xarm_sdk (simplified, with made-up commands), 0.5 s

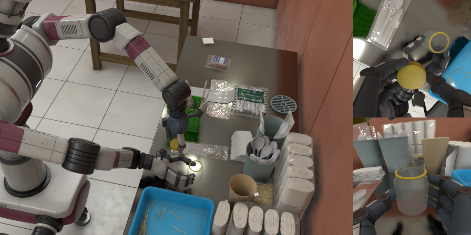R 734 2 48, 99 5 -11, 5 -100 0, 50, tips 0 -35 144, 23 34 146, 0 33 147, -23 31 147. L 673 35 157, 7 -2 -100, 47 -88 6, 44, tips 0 31 144, 23 -16 146, 0 -30 146, -23 -22 147. Camera 802 -920 1272, -10 69 -72, 98 19 5
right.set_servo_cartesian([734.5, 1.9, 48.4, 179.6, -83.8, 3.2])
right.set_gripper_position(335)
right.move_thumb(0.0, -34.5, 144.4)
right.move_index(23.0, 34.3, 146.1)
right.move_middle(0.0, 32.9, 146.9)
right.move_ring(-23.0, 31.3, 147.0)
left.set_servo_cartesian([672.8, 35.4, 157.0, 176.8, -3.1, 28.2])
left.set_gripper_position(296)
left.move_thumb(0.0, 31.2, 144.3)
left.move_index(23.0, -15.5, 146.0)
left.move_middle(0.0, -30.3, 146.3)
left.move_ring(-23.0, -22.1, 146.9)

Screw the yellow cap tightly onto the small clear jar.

right.set_servo_cartesian([670.6, 21.9, 41.5, 179.8, -83.8, 9.7])
right.set_gripper_position(234)
right.move_thumb(0.0, -11.5, 138.3)
right.move_index(23.0, 31.9, 146.0)
right.move_middle(0.0, 13.7, 142.7)
right.move_ring(-23.0, 12.7, 142.9)
left.set_servo_cartesian([676.2, 29.6, 133.8, 180.1, 0.0, 30.6])
left.set_gripper_position(195)
left.move_thumb(0.0, 8.7, 137.3)
left.move_index(23.0, -8.8, 143.8)
left.move_middle(0.0, -17.9, 143.5)
left.move_ring(-23.0, -5.9, 141.8)
